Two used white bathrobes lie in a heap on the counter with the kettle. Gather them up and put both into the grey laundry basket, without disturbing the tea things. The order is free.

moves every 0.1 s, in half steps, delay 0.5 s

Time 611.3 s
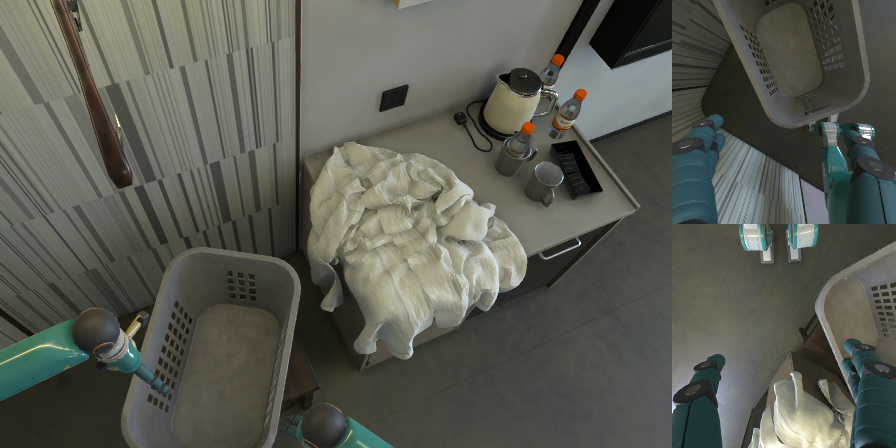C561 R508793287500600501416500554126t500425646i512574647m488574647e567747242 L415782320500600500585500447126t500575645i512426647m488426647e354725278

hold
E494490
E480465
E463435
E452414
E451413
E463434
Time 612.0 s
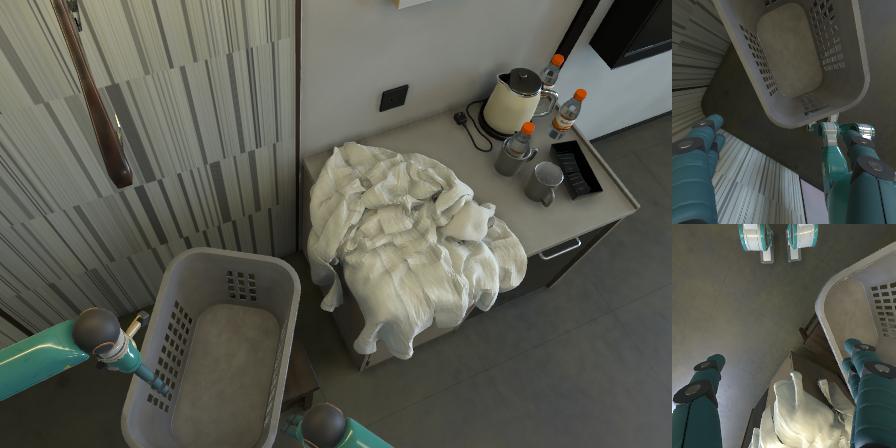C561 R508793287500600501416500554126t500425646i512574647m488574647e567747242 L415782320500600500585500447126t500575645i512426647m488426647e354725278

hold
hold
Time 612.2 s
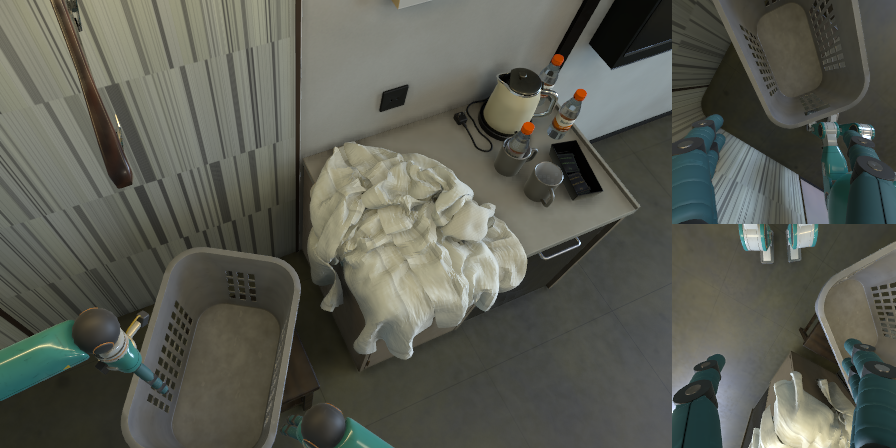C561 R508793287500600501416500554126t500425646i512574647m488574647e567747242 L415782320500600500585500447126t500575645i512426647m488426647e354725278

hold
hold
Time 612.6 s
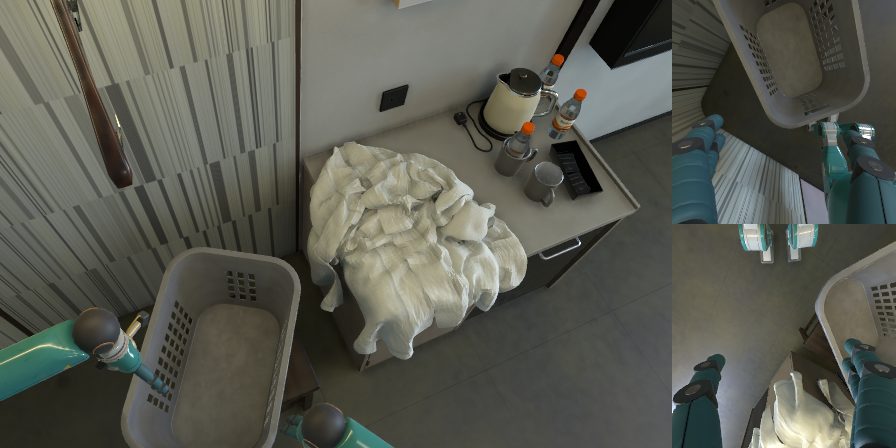C561 R508793287500600501416500554126t500425646i512574647m488574647e567747242 L415782320500600500585500447126t500575645i512426647m488426647e354725278

hold
Le496510507
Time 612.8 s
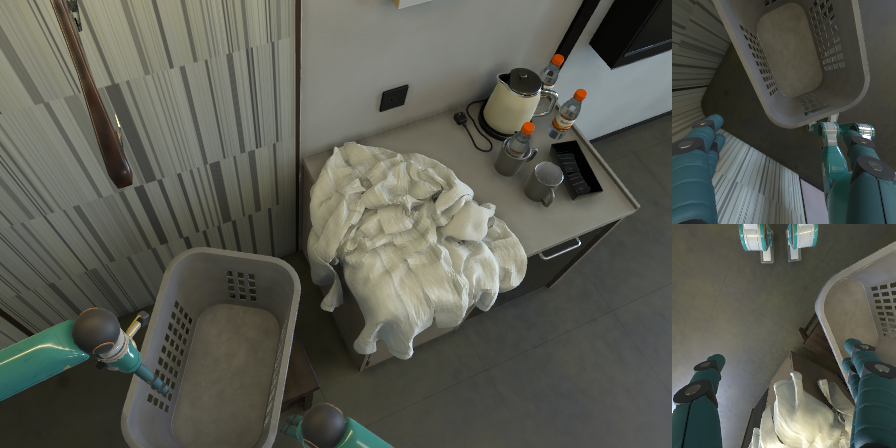C561 R508793287500600501416500554126t500425646i512574647m488574647e567747242 L415782320500600500585500447126t500575645i512426647m488426647e354725278

Le490526517
Le487536524
Le489536523
Le491534523
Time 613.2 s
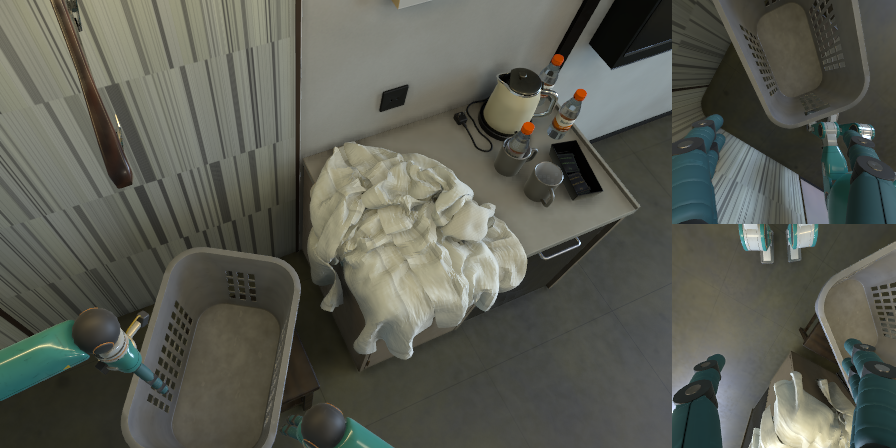C561 R508793287500600501416500554126t500425646i512574647m488574647e567747242 L415782320500600500585500447126t500575645i512426647m488426647e354725278

Le493532520
Le494528518
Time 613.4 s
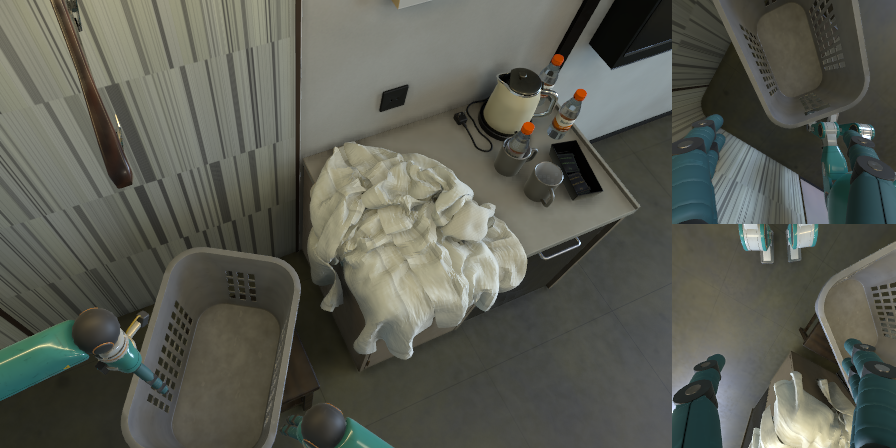C561 R508793287500600501416500554126t500425646i512574647m488574647e567747242 L415782320500600500584500446126t500575645i512426647m488426647e353727279

Le496524516
Le498522515
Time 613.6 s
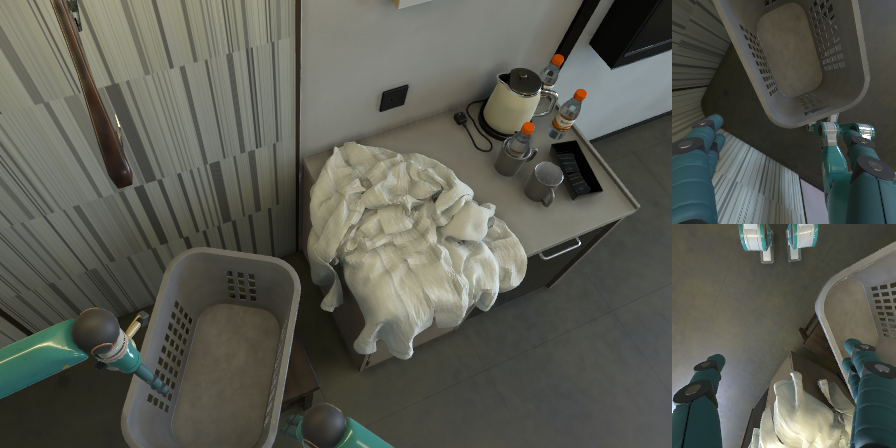C561 R508793287500600501416500554126t500425646i512574647m488574647e567748242 L415782320500600500584500446126t500575645i512426647m488426647e352729280

R505500497 L505500505502500500500
R519498485 L527498516505502497500
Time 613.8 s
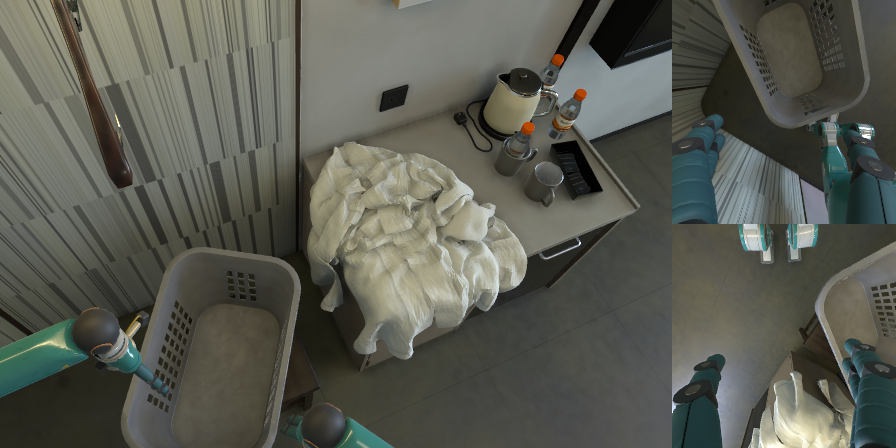C561 R508793287500600501416500554126t500425646i512574647m488574647e567748242 L415782320500600500584500446126t500575645i512426647m488426647e351733283

R536496470 L549494529509502494500
R553494458 L571492542514502490500
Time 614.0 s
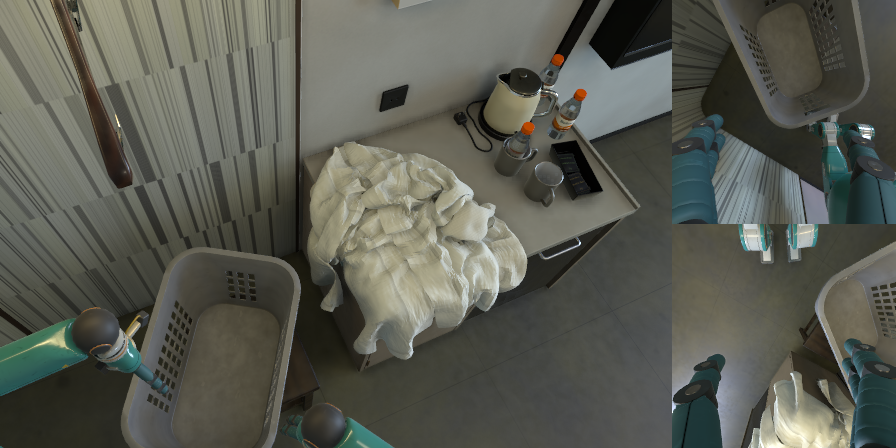C561 R508793287500600501416500554126t500425646i512574647m488574647e567748242 L415782320500600500584500446126t500575645i512426647m488426647e351736285

R562490451 L585490549517504487500
R565490448 L589490552517506487500e555528571
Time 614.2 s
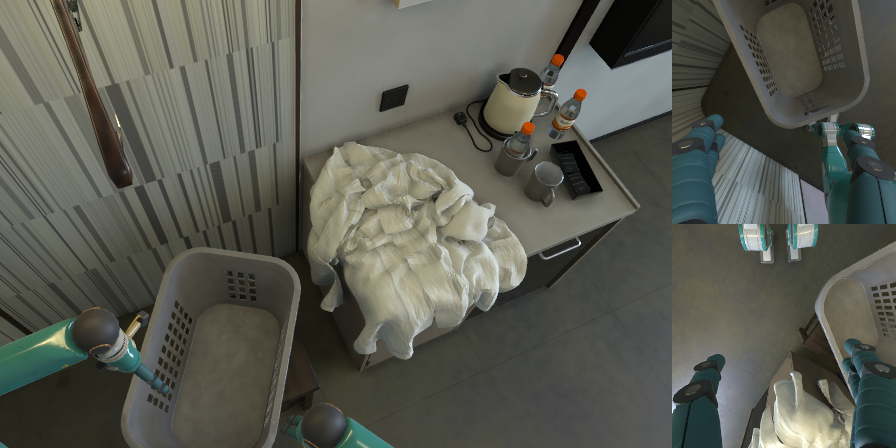C561 R508793286500600501416500554126t500425646i512574647m488574647e567748241 L416782321500600500584500446126t500575645i512426647m488426647e351739287

R565492448 L588490554518504489500
R565492448 L588490554520504489500
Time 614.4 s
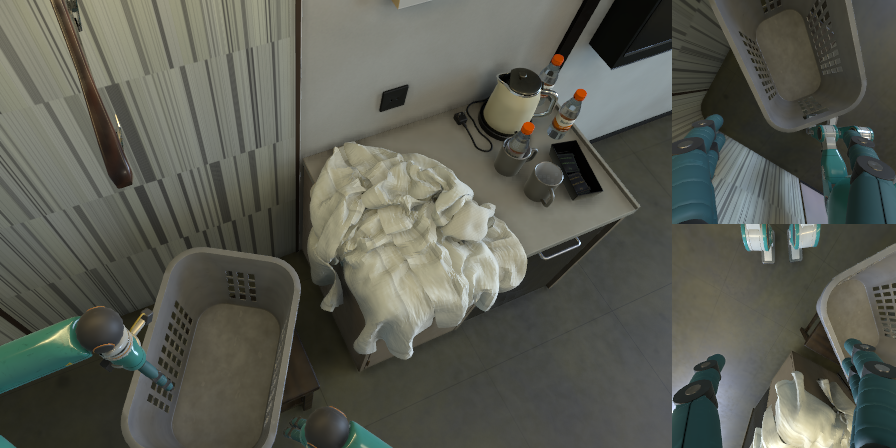C561 R512793283500600501416500554126t500425646i512574647m488574647e570748238 L421782324502600503584500446126t500575645i512426647m488426647e353741292

R563492449e538494422 L588492552519504487500
R563490449 L588490554519504487500
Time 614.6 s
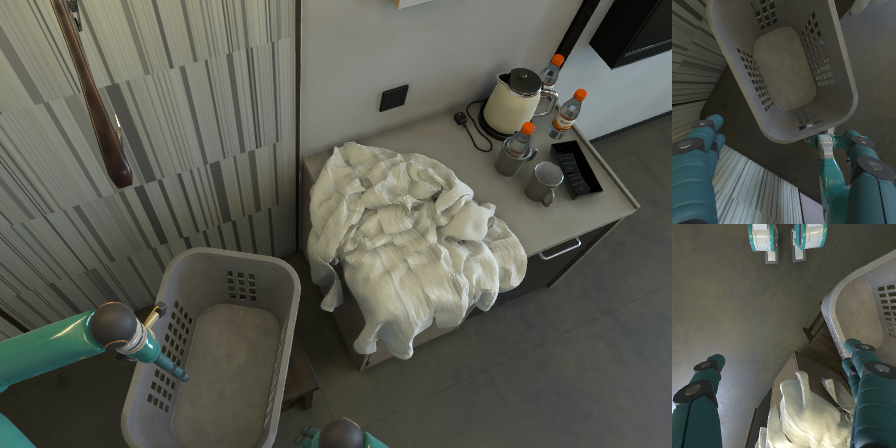C561 R517792280500600501416500554126t500425646i512574647m488574647e573748235 L427781328505600508584500445126t500575645i512426647m488426647e355742295

R559490450 L588490554519504487500
R551494458 L590492554519504487500
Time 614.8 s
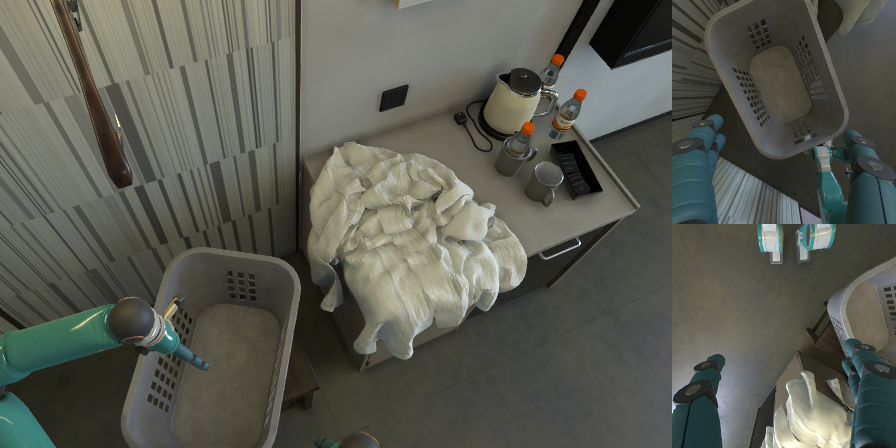C561 R524791274500600501416499554126t500425646i512574647m488574647e578748228 L437780333510599514582500443126t500575645i512426647m488426647e361746303

R538496470 L588492552519506487500
R521498484 L588492552519506487500
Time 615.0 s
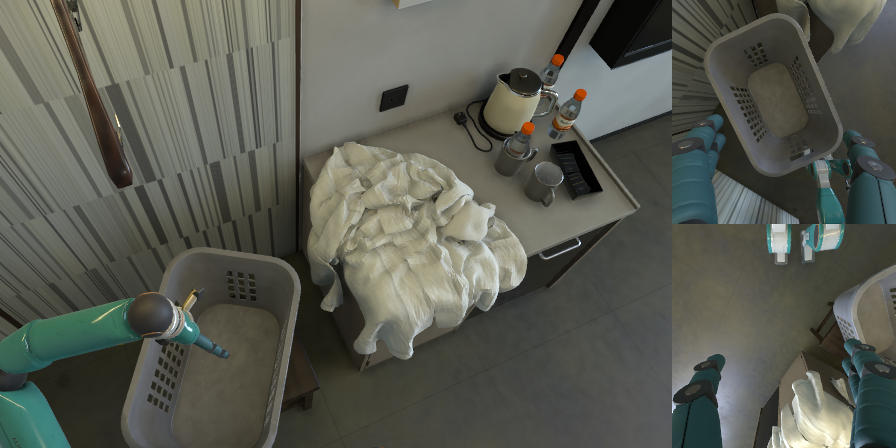C561 R530790269500600501416499554126t500425646i512574647m488574647e583748221 L447779339514597520581500442126t500575645i512426647m488426647e368748310

L586492553520504489500
L586492555520504489500
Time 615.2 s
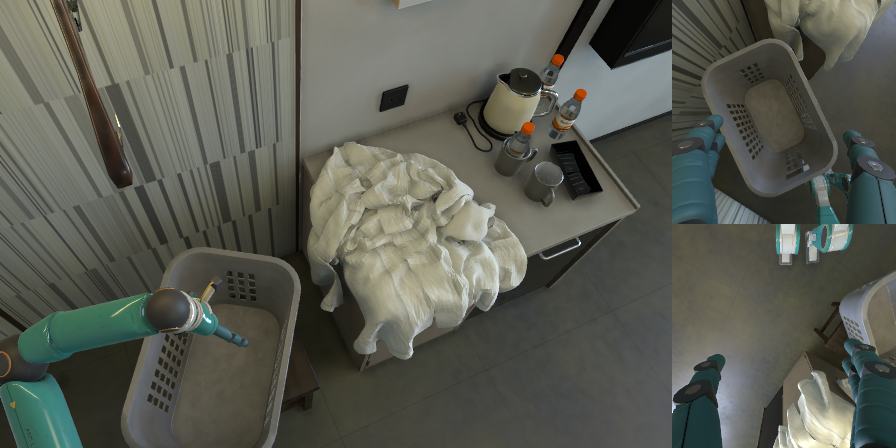C561 R539789262500600501416499554126t500425646i512574647m488574647e588747208 L459777347520594528580500440126t500575645i512426647m488426647e379752317

L588490554519504487500e564504515
L588492554519504487500
